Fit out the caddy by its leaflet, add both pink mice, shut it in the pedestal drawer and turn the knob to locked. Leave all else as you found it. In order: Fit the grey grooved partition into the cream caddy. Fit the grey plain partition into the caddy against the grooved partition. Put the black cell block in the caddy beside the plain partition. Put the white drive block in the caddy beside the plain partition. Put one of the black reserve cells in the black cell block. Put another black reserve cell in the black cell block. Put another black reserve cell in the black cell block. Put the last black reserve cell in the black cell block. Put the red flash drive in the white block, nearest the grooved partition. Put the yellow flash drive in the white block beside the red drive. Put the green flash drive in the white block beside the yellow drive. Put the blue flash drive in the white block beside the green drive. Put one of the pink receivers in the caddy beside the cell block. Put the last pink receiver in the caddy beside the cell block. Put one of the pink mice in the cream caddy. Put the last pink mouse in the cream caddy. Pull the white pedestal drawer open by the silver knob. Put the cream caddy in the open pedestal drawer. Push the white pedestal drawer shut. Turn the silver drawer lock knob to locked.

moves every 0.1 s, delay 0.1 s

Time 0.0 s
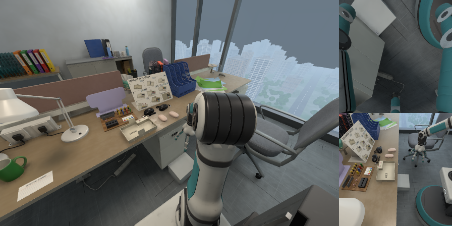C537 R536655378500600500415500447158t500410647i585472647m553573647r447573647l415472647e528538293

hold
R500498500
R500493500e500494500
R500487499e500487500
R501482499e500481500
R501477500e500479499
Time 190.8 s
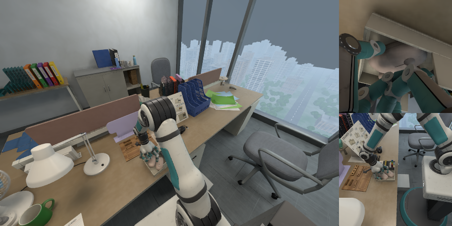C537 R469693364525594475596479518073t500462645i480507591m527538647r473539647l514504617e493558324

Rm499498500
hold
hold
Rr501499499
Rt500499500
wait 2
R501488500
R501474500
R501462499
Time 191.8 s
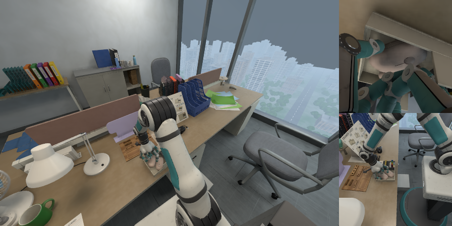C537 R469691364525594475596479518072t500461646i480507591m526537647r473538646l514504617e494557323

R501456499
R501460500
R501470500499500500500
R501484500
hold
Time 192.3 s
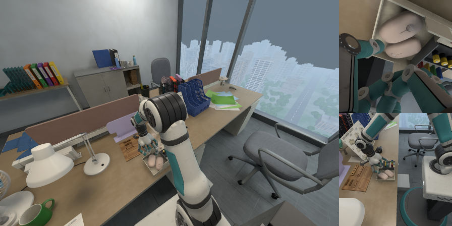C537 R469671364524594475596480518072t500461646i480507591m526537647r473538646l514504617e500549314

R501499500
hold
B499500500
B492501500
B479502500
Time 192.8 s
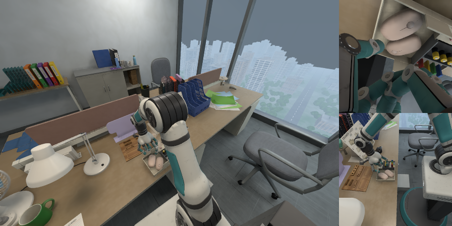C537 R469670364525593474596480518072t500461646i480507591m526537647r473538646l514504617e500549314

B465503500
B453504500
B446505500
B443505500
B444504500
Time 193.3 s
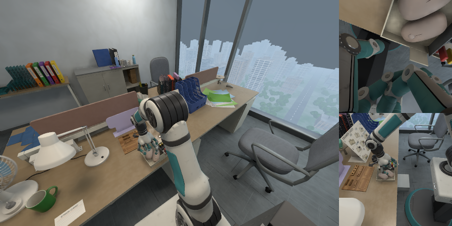C537 R469670364525594475596480518072t500461646i480507591m526537647r473538646l514504617e500549313

B449504500
B458504500
B470503500
B485501500
hold
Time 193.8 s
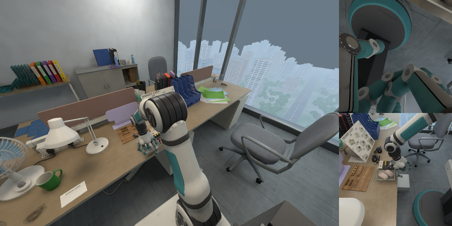C537 R469670365525594475596480518072t500461646i480507591m526537647r473538646l514504617e499549315

hold
hold
hold
hold
hold
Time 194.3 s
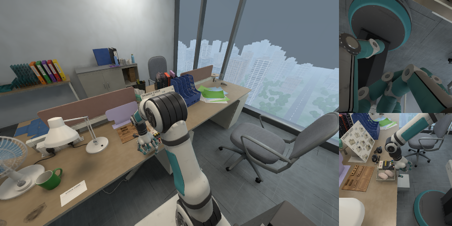C537 R469670364525593474596480518072t500461646i480507591m526537647r473538646l514504617e500549314

hold
Ri501499504r499500501l502501497
Rt500492503i507498522m505506502r495506502l495499507
Rt500474505i552483558m514518503r490514503l444482535
Rt500459503i600467555m519525502r481527502l404469528
Rt500460498i626459518m519525499r481526499l391465503
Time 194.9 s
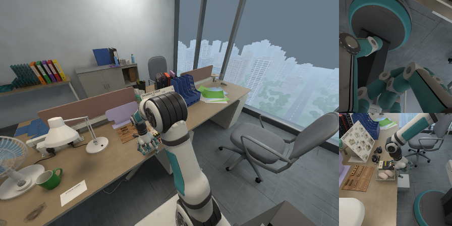C537 R469670364525594474596480518099t500444651i498501629m534547650r466547649l489496643e500549314

Rt500474495m515521496
Rt500490497m509512497r492511497
Rt500495498i516495488m505507498l486496490
Ri505498495l491497493
Ri503499497l492498493
